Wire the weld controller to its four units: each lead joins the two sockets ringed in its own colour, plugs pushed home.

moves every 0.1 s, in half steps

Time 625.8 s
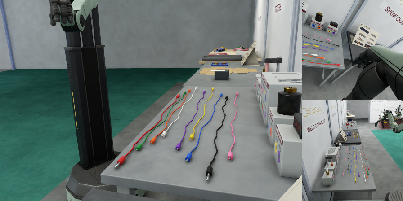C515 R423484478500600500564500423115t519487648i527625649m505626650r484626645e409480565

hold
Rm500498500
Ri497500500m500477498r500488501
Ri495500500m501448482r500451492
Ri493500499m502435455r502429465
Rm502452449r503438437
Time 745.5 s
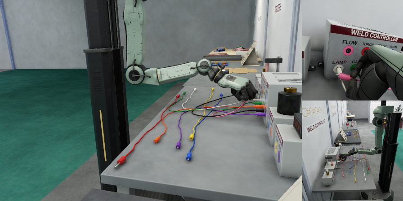C515 R614581531549587503553473420000t522543629i525563631m508552584r487549575e482548567

R490476502505512503500t501503499i501497499m500500496r500500497
R488476502507518505500m500500496r500500497
R488474500509524504500m500501497r500501497
R488476500509528506500t500504498i500496498m500501499
R490480502509528506500t500505498
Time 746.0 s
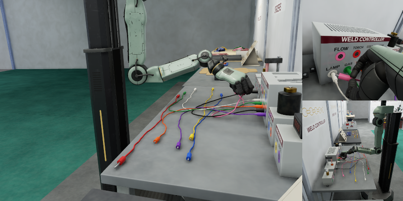C515 R610574531546589500536481409000t522543629i525563631m508553580r486550571e484548565

R493484504511528504500i501495497m500500499r500501499
R494486501511528504500t501506497m500500498r500501498
R496486501511528504500t501507497i501494497m500500497
R496488503513528503500i501493496m500501497r500501498
R496488503513530503500
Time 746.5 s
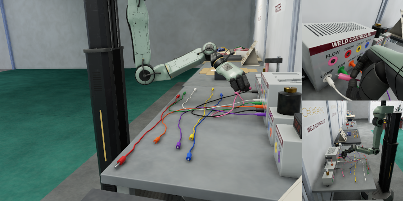C515 R608570532544590498510493401000t522544629i525563631m508554577r486551569e493548565

R498490502513528503500r500501499
R501492504513528501500t501507497
R501492504512528500500
R503492504512528500500
R505494503512528500500t501505498i501495498
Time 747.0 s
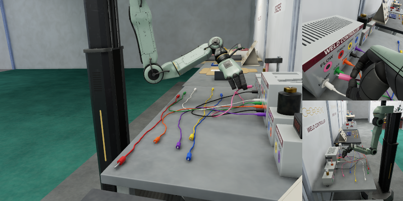C515 R608568533543590497483505402000t522544629i525563631m508554576r486552568e503548565

R507494503512528500500t501506497i501495497
R509496504512528500500t501504498i500496498
R515500501510524498500m500499502r500499501
R522502497506518499500m500499503r500499502
R520502496504512499500i501497498
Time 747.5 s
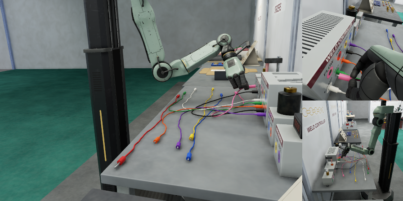C515 R612568533544590495462513408000t522543629i525563631m508553578r486551569e514546565

R510500498m500500502r500499502
Rm500500502r500499502
hold
hold
R502504500502504500500
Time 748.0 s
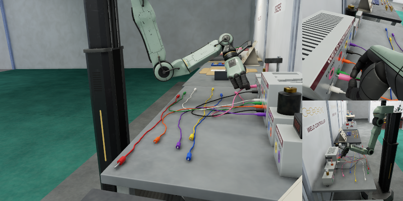C515 R613568533544590495461514409000t522543629i525563631m508553580r486550571e516545565

R506506499502508500500i500496498
R506506499502510500500
R506506499502512500500
R506508499502512500500
R506506499502508500500
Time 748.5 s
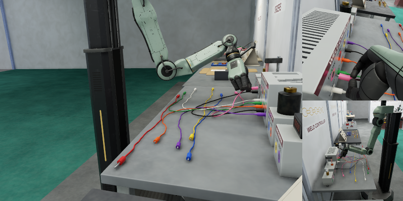C515 R615570532544590492452516414000t522543629i525563631m508553580r486550571e520544565

R507502496500504500500
R511498496
R511494496
R508492498
R508492498t502505498i501495498m500500499r500500499
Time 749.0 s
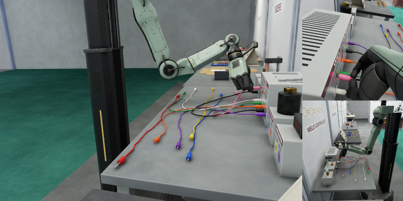C515 R617569531544590491451516414000t521543629i525563631m508553580r486550571e522544565

R510494498t502506497i501495497m500500498r500501498
R510494498i501494497m500501497r500501497
R512494498t502507497i501493496m500501497
R516496497t502508497r500501498
R519496494i502492496
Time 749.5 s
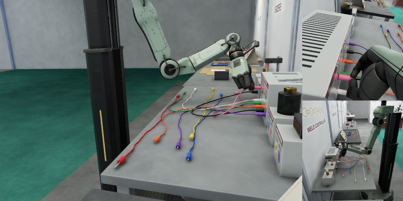C515 R618568531543590491450516415000t520544629i525564631m508554577r486551568e524543565

R519496494m500500499
R518496496
hold
R514498499
R510498500
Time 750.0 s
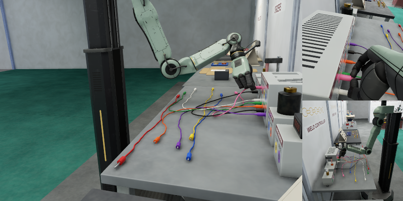C515 R619568531543590491450516415000t519545628i526565632m508554576r486552568e525543565

R504500499
hold
hold
R502500500
R500500502t504503498i500496496m500499503r500499502
R500500502t503496499i499505497m500500507r500499506
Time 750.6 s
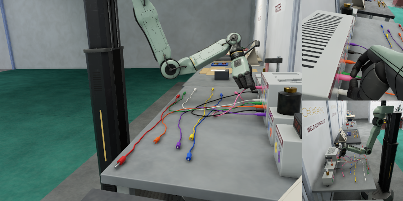C515 R618568531544590491450516415000t520545629i526565632m508554576r486552568e525543565

Rt503492500i498511498m500499512r500497510
Rt502491501i498512500m500498509r500498509
Rt502491502i498508501m500500506r500499506
Rt500496500m500500503r500499503
Rt500499500
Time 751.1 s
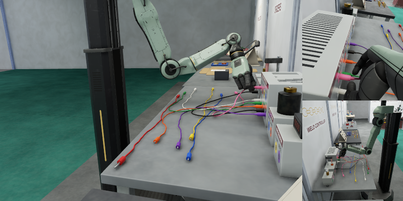C515 R619568531544590491451516414011t522535629i523577631m508553589r487549579e525543565

R494494501t500501500
R487480507499498496500
R483474516497490496500t500501500
R483476528495480497500
R491484535496472499500
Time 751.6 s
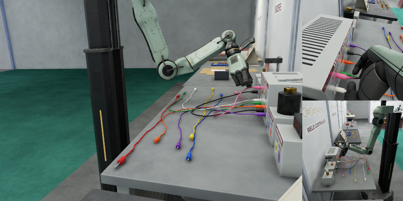C515 R616563535546588493458515410010t522536629i523577631m508552590r487548580e520544566

R500496539496466501500
R505506542496462503500
R505512544498462502500
R503512546498462500500
R502512547498462498500
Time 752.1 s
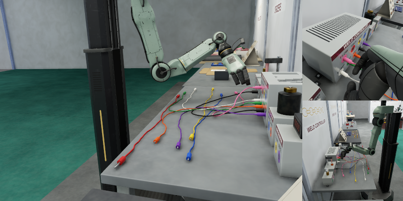C515 R616564547545589506491512401010t522536629i523577631m508552590r487548580e511546567

R500516551498462498500
R501518553498462498500
R501520555498462498500
R501522555497462496500
R501526553500462498500
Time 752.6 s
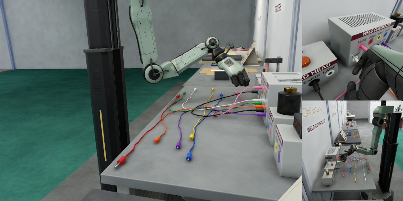C515 R616570562541589519527508404010t522536629i523577631m508552590r487548580e501548566

R503528554500462498500
R503528553498462498500
R502528551498462498500
R502526551500462498500
R502522549500462498500
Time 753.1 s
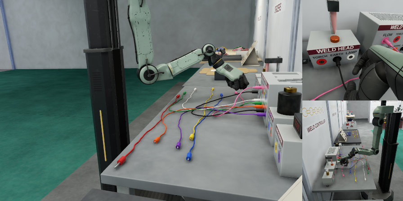C515 R617577577533589531560506420010t522536629i523577631m508552590r487548580e495548565

R502522547499462496500
R502522547499464496500
R504522540500470498500
R507522533500480498500
R508518521502490498500
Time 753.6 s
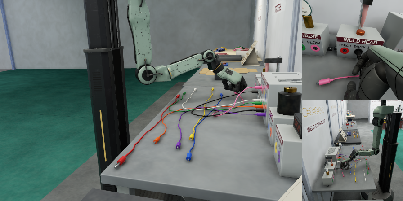C515 R617583590524589538581503441010t522536629i523577631m508552590r487548580e494548565

R504510509502496500500
hold
hold
R505500505500494500500
R511502512500486500500
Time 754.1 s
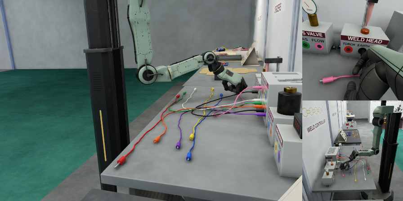C515 R618584591523589539583503444010t522536629i523577631m508552590r487548580e495548565

R517504521500480500500
R522504528500474500500
R525506532500470500500
R525512532500470500500
R519520523500478500500
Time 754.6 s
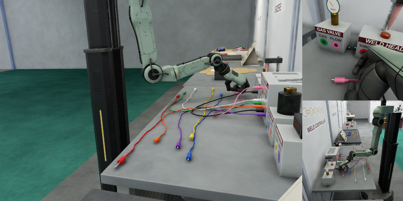C515 R624586599512589543594503466010t522536629i523577631m508552590r487548580e503548567

R511528514500486500500
R504528507
R500522502
R498512500
hold
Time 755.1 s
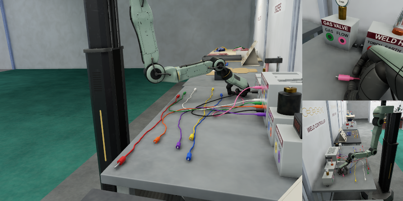C515 R625592601510589544596503472010t522536629i523577631m508552590r487548580e505547567

hold
Rt500503500i500496500
Rt500504500i501495500
hold
Rt500503500i501495500
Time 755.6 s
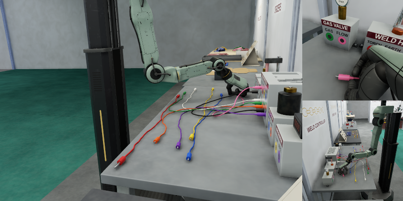C515 R625592601510589544596503472004t522539629i524572630m508552590r487548580e504548567

Ri500495500
Ri500495500
Rt500503500i500495500
Rt500504500i501495500
Ri501495500
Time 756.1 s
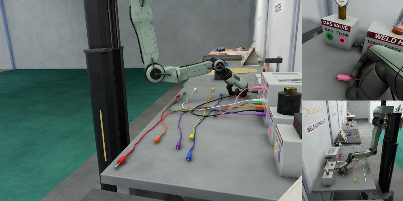C515 R625592601510589544596503472000t523543629i525565631m508552590r487548580e504548567

Rt500504500i501495500
Rt500502499i500498499
Rt500505498i500496497m500500497r500501497
Rt500507497i501493496m500499496r500500496
Rt500505498i501495498
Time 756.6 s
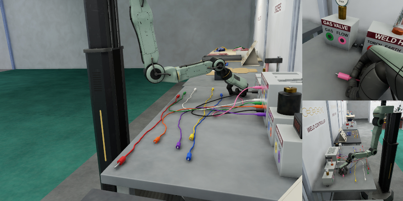C515 R625592601510589544596503472000t523544629i525564631m508552587r487548577e504548567

R500496500t500504498i501496498m500500496r500500497
R500486500t500505498i501496498m500500496r500500497
R502474502500504500500t500503498i501497498m500500496r500500497
R505464503500510500500m500500497r500501497
R506466507500518502500i500497498m500501498
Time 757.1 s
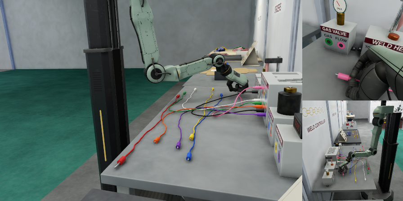C515 R626586601512589544594504467000t522544629i526564631m508552581r487549572e505547567

R508476511501528504500
R509486512501532504500t500505498i500496498m500501499r500501499
R509494514501534504500i501495498m500501498r500501498
R509498514500536502500t500506498m500501497
R509500512500536502500i501494497r500501497
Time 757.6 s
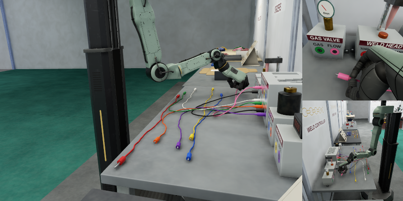C515 R628584605523589539579507439000t522544629i525563631m508554578r486550570e508547570

R509498514501536504500t501507497m500500498
R507496515501536504500i501493496m500500498r500501498
R507496515500536502500
R507496515500536502500
R507496515500534502500
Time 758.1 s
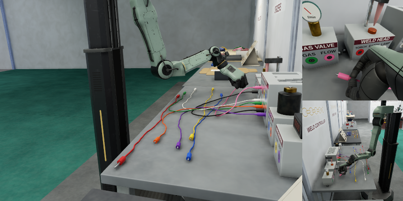C515 R631583608533589530553509416000t522544629i525563631m508554576r486551568e516545576

R508496517500534502500
R510498516500536502500
R511500516500536502500
R511500516500536502500
R511500516500536502500
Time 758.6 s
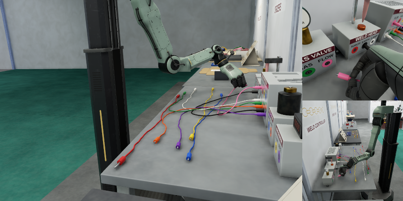C515 R634583612541590518521510403000t522544629i525563631m508554576r486551568e526540586

R510502516502534502500
R508502517502534502500
R505500515502536502500
R505498515502536502500
R503498516502536502500
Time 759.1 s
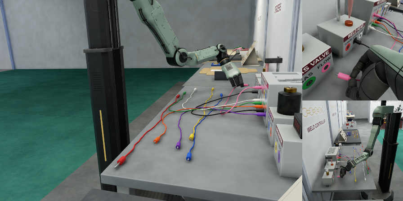C515 R636583616544590505487512402000t522544629i525563631m508554576r486551568e538532596

R503498514502536502500
R508500509502532502500
R515502505502528502500
R522502499502520500500i501494497
R527504494502512500500
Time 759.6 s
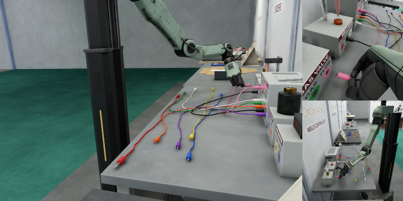C515 R640583617544590495462514408000t522544629i525563631m508554576r486551568e550521603

R523506493
R512502498500502502500t500505497i501495497
R502500500t500505498
Rt500504498i501497498m500500502r500500501
Rm500499503r500499502
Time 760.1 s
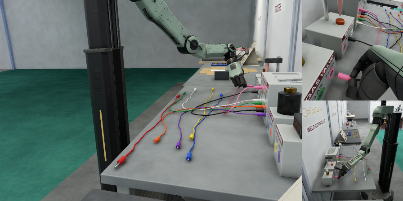C515 R642584616543590495460514409000t522544629i525564631m508554577r486551568e554516604

Rm500499503r500499503
R502498500i500496498
R508496498500496500500
R514496497
R513498495
